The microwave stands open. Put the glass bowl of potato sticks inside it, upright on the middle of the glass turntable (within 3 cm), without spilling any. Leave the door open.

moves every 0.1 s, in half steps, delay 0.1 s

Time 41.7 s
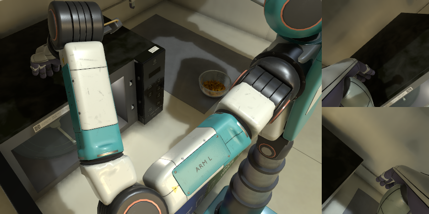C548 R470617478500600500426500567093t515490622i521603619m504605623r487605619l472601598e560601490 L451612371500600500574500433093t515510622i521397619m504395623r487394619l472399598e490618297

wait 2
Re502498499 Le500502500
Re502496499 Le502502501
R502502499e504492501 L502502499e502502501
Re506490500 Le505502503
Re506488500 Le505502503
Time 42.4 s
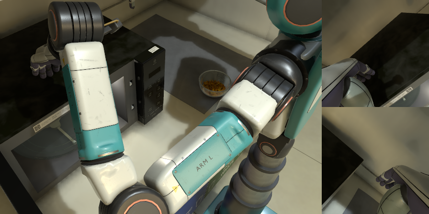C548 R470618478500600500425500567093t515490622i521603619m504605623r487605619l472601598e561600490 L451612371500600500574500433093t515510622i521397619m504395623r487394619l472399598e491618297

Re506486500 Le507500504
Re508486498 Le509500504
Re508480498 Le511498503
Re508480500 Le511498503
Re508482498 Le513498503
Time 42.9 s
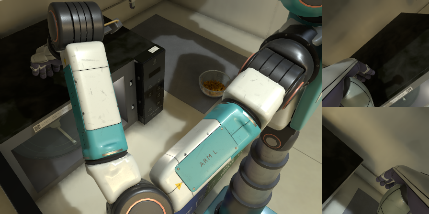C548 R471618478500600500426500567093t515490622i521603619m504605623r487605619l472601598e563596490 L451612371500600500574500433093t515510622i521397619m504395623r487394619l472399598e493618298

Re508482498 Le515494502
Re508480498 Le515492502
Re506480498 Le515492502
R500498500e506482498 L500498500e515492502
Re506484498 Le515492500
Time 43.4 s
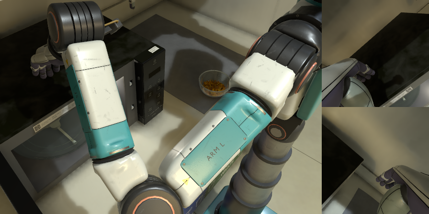C548 R470618478500600500425500567093t515490622i521603619m504605623r487605619l472601598e565590489 L451612371500600500574500433093t515510622i521397619m504395623r487394619l472399598e497616298

Re504486499 Le513492501
Re504490499 Le510494499
R500498500e502492499 Le508494500
hold
R502496499
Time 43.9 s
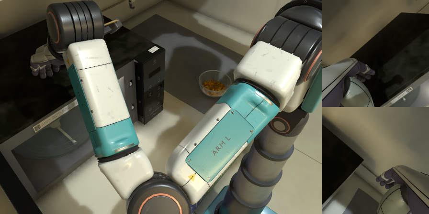C548 R470618478500600500425500567093t515490622i521603619m504605623r487605619l472601598e566587489 L451612371500600500574500433093t515510622i521397619m504395623r487394619l472399598e500614299

hold
hold
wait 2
L511496501502506499500t500497500i500503501m500503500r500503500l500502501
L519496503504512501500t500494500i500506502m500507500r500507500l500504502
L529498507504520501500t500491500i500509503m500510500r500510500l500507503
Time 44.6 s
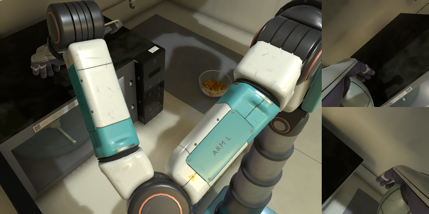C548 R470617478500600500426500567093t515490622i521603619m504605623r487605619l472601598e566587489 L452612371500600501573500432093t515509622i521397619m504396623r487395619l472399599e501615299

L537500509506526500500t500489500i500510503m500511500r500511500l500506503
L546502509508530500500t500489500i500510502m500511500r500511500
L550504508508532500500t500488500i500510501m500511500r500511500l500503501
L549506506510532499500t500490500i500511501m500511500r500511500l501504502
L549510506510534499500t500492500i500511500m500511500r500511500l501505502
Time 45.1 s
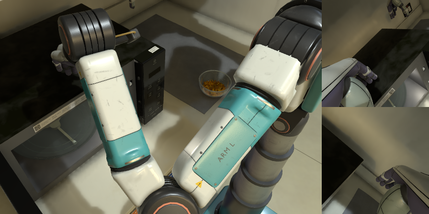C548 R470617478500600500426500567093t515490622i521603619m504605623r487605619l472601598e566587489 L461612374500600506557505418071t515496622i521410623m504410623r488410620l472406602e505622300

L551514505510534499500t500494500i500511500m500511500r500511500
L550516503510532499500t500495500i500510500m500511500r500511500l500505502
L552520501510534497500t500495500i500505500m500505500r500505500l500507502
L552524501512534497500t500494500i500505500m500505500r500505500l500509502
L550528503512532497500t500493500l500510502
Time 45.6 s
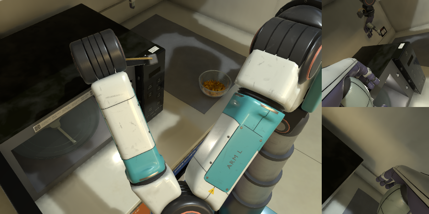C548 R470617478500600500426500567093t515490622i521603619m504605623r487605619l472601598e566587489 L475616375504599516528514405043t515484622i521426623m504427623r488426620l472413605e514633302

L550532503512532497500t500493500i500503500l500508502e545524496
L553536505512534499500t500494498i500506499m500504499l500508501e550514485
L553540507514532498500t500500499i500501500m500501500e550520493
L555546512514532496500t500499500
L557552518514532496500t500492499i500503500m500501500
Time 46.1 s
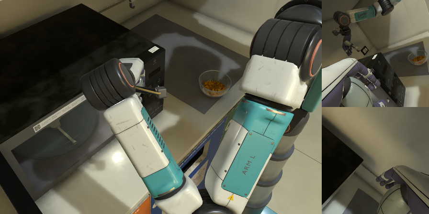C548 R470617477500600500425500567093t515490622i521603619m504605623r487605619l472601598e566586489 L492626377513596526494527404028t515475621i521433623m504432623r488430620l472427608e527640302

L561558525514530498500t500501501i500499500m500499500
L564562533516528498500t500499500i499500500
L563560543516524498500t500503501i500497500
L559556553514522498500
L559552559512518499500e543526536
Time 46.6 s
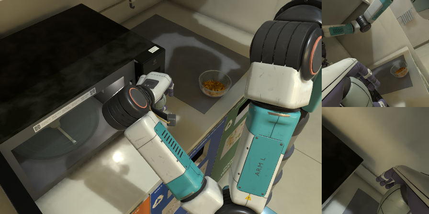C548 R470617478500600500426500567093t515490622i521603619m504605623r487605619l472601598e566586489 L509642386523591535469541414028t515474622i521432623m504431623r488430620l472428608e542649307

L558550561510514499500e541526539
L557544568510512499500e537522538
L556540570510510499500e534520541
L556536572510508499500e532520543
L557534574508508500500e530518544
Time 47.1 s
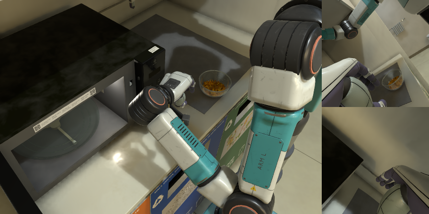C548 R470617478500600500426500567093t515490622i521603619m504605623r487605619l472601598e566586489 L525656404530587540457550424029t515475622i521431623m504430623r488430620l472428608e553655318

L553530575508506500500e525514541
L551528574508504500500e506508523
L544524565506504500500e499506519
L537518554504502501500e493504514
L527510540e486500504
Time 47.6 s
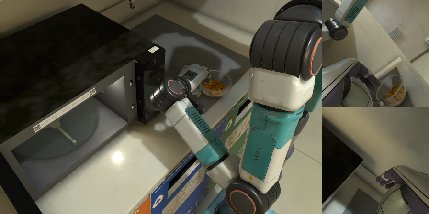C548 R470617478500600500426500567093t515490622i521603619m504605623r487605619l472601598e566586489 L539664423532584544453555430029t515475622i521431623m504430623r488430620l472428608e557659327

L517508525502500501500e490500503
L507504511
hold
hold
hold
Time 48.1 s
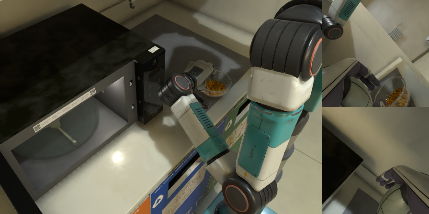C548 R470617478500600500426500567093t515490622i521603619m504605623r487605619l472601598e566586489 L544666431532583546452556432029t515475622i521431623m504430623r488430620l472428608e556659328

hold
L503510503
L505522505
L508532506
L508540508
L509542510e497500497
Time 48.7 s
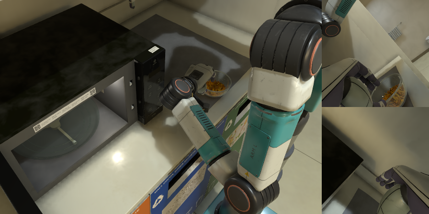C548 R470617478500600500426500567093t515490622i521603619m504605623r487605619l472601598e566586489 L545672432532583546452556432029t515475622i521431623m504430623r488430620l472428608e557659328

L506538509e483498490
L503530505e486498493
L503520503
L502510501
hold
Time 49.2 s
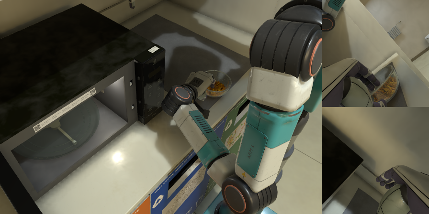C548 R470617478500600500426500567093t515490622i521603619m504605623r487605619l472601598e566586489 L547681434532583546452556432029t515475622i521431623m504430623r488430620l472428608e555659327

hold
hold
Lt500496500i500502500m500503500r500504500l500506500
Lt500494500i500503500m500505500r500506500l500507500
Li500503500m500505500r500506500
Lt500495500i500504500m500505500r500506500l500505500
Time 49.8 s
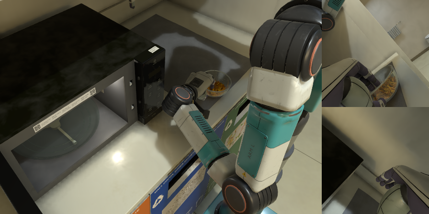C548 R470617478500600500426500567093t515490622i521603619m504605623r487605619l472601598e566586489 L547681434532583546452556432022t515471622i521433623m504434623r488434620l472434608e555659327

Lt500495500i500504500m500505500r500506500l500504500
Li500504500m500505500r500501500l500504500
Lt500496500i500504500m500505500l500504500
Lt500496500i500504499m500505500
Lt500496500i500504499m500505500l501504500
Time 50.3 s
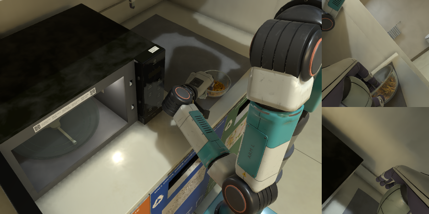C548 R470617478500600500426500567093t515490622i521603619m504605623r487605619l472601598e566586489 L547681434532583546452556432010t515464622i521438623m504441623r488437620l472440608e555659327

Lt500495500m500505500l501504500
Lt500501500i500500501m500505500l500504500
Lm500500499l500504499
Lm500500499
Li500502499
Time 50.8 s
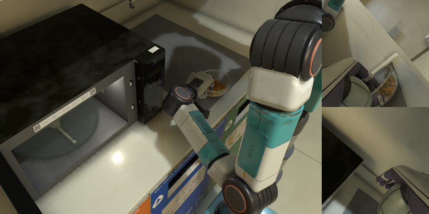C548 R470617478500600500426500567093t515490622i521603619m504605623r487605619l472601598e566586489 L547681434532583546452556432007t515464623i521440622m504445623r488437620l472446607e555659327

Li500504499l500499500
Li500503500
Li500498501
Li500498501l500499501
Li500502500
Li500504499
Li500505499l500502500
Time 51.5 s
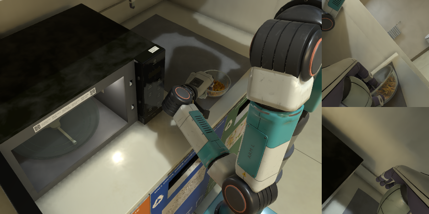C548 R470617478500600500426500567093t515490622i521603619m504605623r487605619l472601598e566586489 L547681434532583546452556432006t515464622i521442622m504444623r488437620l472445607e555659327

Lt500497499i500501500r500502499
Lt500490497i500503499m500502499r500503499
Lt501483493i499506498m500504498l500501500
Lt502481492i499509497m500505498
Li499510497r500503499
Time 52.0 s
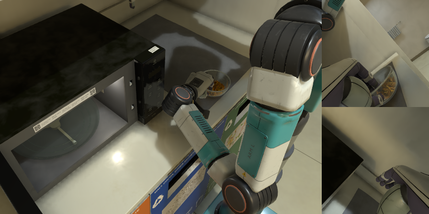C548 R470617478500600500426500567093t515490622i521603619m504605623r487605619l472601598e566586489 L547681434532583546452556432002t515462622i521444621m504445623r487438619l472447607e555659327

L500494500t502484493
L500486500t501487494i500508497r500502500
L502474499t501489496i500506498m501502499r500501500
L502460499
L500454500
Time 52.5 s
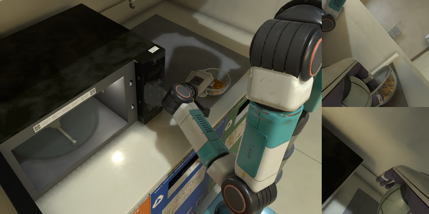C548 R470617478500600500426500567093t515490622i521603619m504605623r487605619l472601598e566586489 L547678434532583545452555432002t515462622i521445621m504446622r487439619l472447607e555659327

L500458500501500498500t502485494
L500470500t502484494i499507498m500503499
Lt502482492i499508497m500504498r500502499
L501496498
R503498497 Lt502483493i500509497
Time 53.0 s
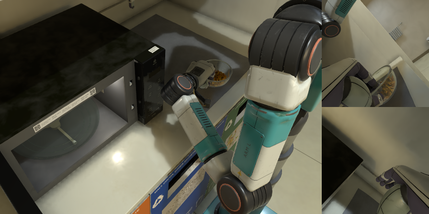C548 R470618478500600500426500567093t515490622i521603619m504605623r487605619l472601598e565586489 L546669435532583546453556432001t515462622i521445621m505446622r487439619l472447607e553659328

L502498499t502484493
hold
hold
hold
hold
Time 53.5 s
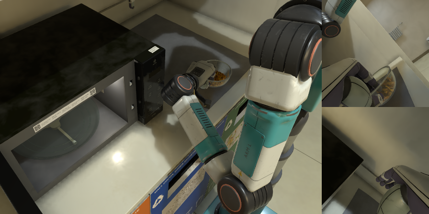C548 R470618478500600500426500567093t515490622i521603619m504605623r487605619l472601598e566587489 L547670434533583546453556432001t516461621i521444621m504446622r487440619l472447607e553659327

L500498500
R498500499 Lt501484493r501500500
hold
hold
L494490485
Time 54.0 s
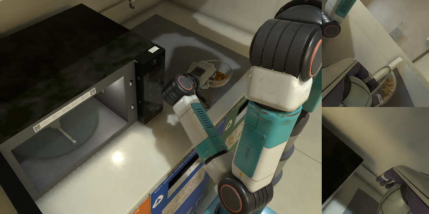C548 R470617478500600500425500567093t515490622i521603619m504605623r487605619l472601598e566587489 L547669434532583546453556432001t516461621i521444621m504446622r488440619l472447607e553659327

L484482469e498492478
L475474453502498499500e497486466
L470470440e493482450
L462466425502496499500e492474438
L455464415502494499500e497468433
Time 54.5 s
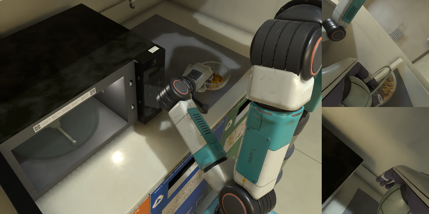C548 R471617478500600500425500567093t515490622i521603619m504605623r487605619l472601598e566587489 L542664424532583547454556432001t516461621i521444621m504446622r488439619l472447607e552656320

R499498498 L454468411502492499500e504464431
L453474409502488499500e516460434
L451482408502484499500e531460438
L450490406499480498500e543460445
L448498406499476498500
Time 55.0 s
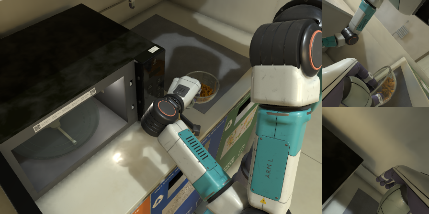C548 R470617478500600500426500567093t515490622i521603619m504605623r487605619l472601598e566587489 L528656400527582551461558428001t515461621i521444621m504446622r488439619l472447607e555646301

L445502409500472500500
L440504413500470500500
L435504418500470500500
L427506426500470500500
L417508437500468500500
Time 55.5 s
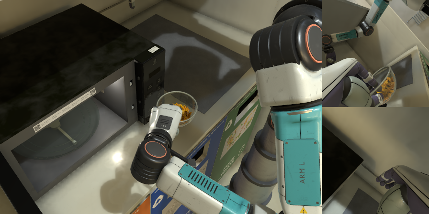C548 R470617477500600500426500567093t515490622i521603619m504605623r487605619l472601598e566586489 L512656375513582556481558420001t515461621i521444621m504446622r488439619l472447607e567638292

L411508451500470500500
L408506466500472500500
L415506483500476500500
L430504492500482500500
L450502499500488500500
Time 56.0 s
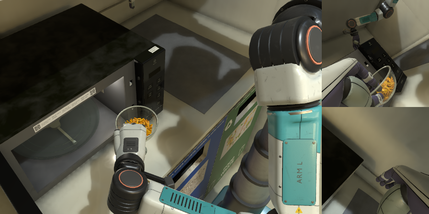C548 R470617477500600500426500567093t515490622i521603619m504605623r487605619l472601598e566587489 L489658364499582558501558418001t515461621i521444621m504446622r488439619l472447607e562639293

L469500500500490500500
L485498500
Lt502485494i499510496
hold
hold
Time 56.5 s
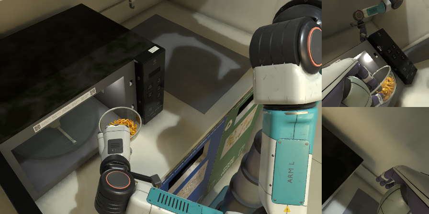C548 R470617478500600500426500567093t515490622i521603619m504605623r487605619l472601598e566587489 L479659363495582557509557418001t515461621i521445621m504446622r488439619l472447607e557640294

L488502501501496502500
L472504503501492502500
L456504505500490500500
L444504509500486500500
L434506517500480500500
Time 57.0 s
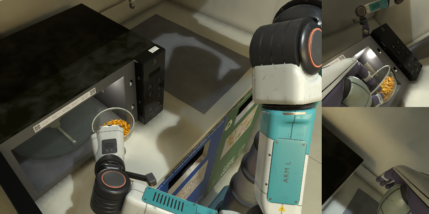C548 R470617477500600500426500567093t515490622i521603619m504605623r487605619l472601598e566586489 L473660364491582556512557419001t516461621i520445621m504446622r488439619l472447607e554642295

L430506525500478500500
L431504529499478502500
L436502531499478502500
L443502534500480500500e463506518
L445502535500482500500
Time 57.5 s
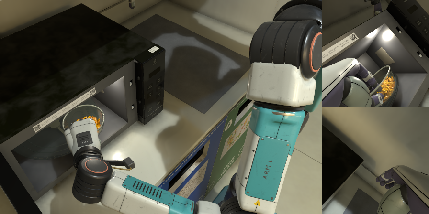C548 R470617477500600500425500567093t515490622i521603619m504605623r487605619l472601598e566586489 L454662371480583552528556422001t516461621i520445621m504446622r488439619l472447607e543645301

L449502532501484502500
L452504529501484502500
L456506528501486502500
L460506527501488502500
L466506521502490501500
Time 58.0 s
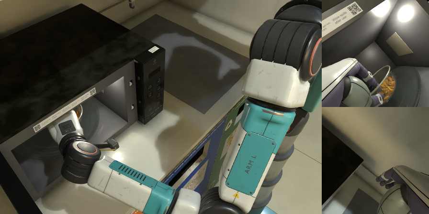C548 R470617477500600500426500567093t515490622i521603619m504605623r487605619l472601598e566587489 L439664380473583549539556427001t516461621i520445621m504446622r488439619l472447607e533646307

L474508517502492499500
L481510513
L486510508501498502500t501486494
L491510504501498502500
L495508503
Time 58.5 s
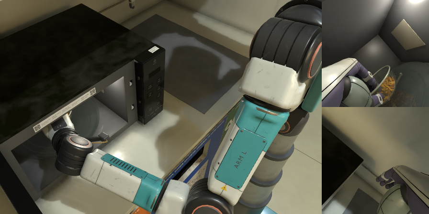C548 R470617478500600500426500567093t515490622i521603619m504605623r487605619l472601598e566587489 L432667384470583548544556430001t516461621i520445621m504446622r488439619l472447607e528648313

L498504501
hold
L502500499
hold
Lt500489496i500507498m500503499
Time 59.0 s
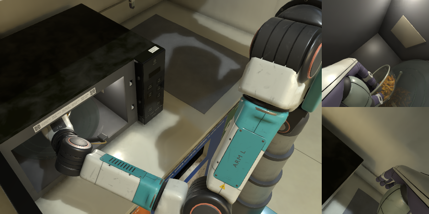C548 R470617478500600500426500567093t515490622i521603619m504605623r487605619l472601598e566587489 L430668385469583547544556430001t516461621i520445621m504446622r488439619l472447607e528648314

Lt500496499i500502500m500501500
L500498500t500501500i500499500m500499500r500499500
L500496500l500499500
Lt500501499i500498500m500499499r500499500l500498500
L501496498i500497500r500499500
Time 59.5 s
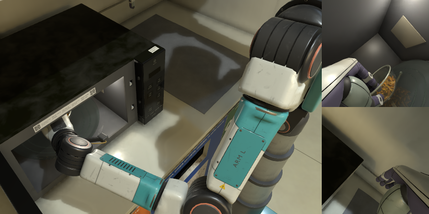C548 R470617478500600500426500567093t515490622i521603619m504605623r487605619l472601598e566587489 L430668385469582548544557430004t515463622i520443622m504445623r488439619l472447607e528648314

L501494498t500502500i500497500m500497500r500497500l500496501
L503486495t500508500i500489501m500491500r500493500l500493501
L506476490499498498500t500511501i500486501m500487501r500490500l499487501
L513480480t500513501i501483501m500487501r500489500l500483500
L520488468500496500500t500512500i501485500m500487500r499488500
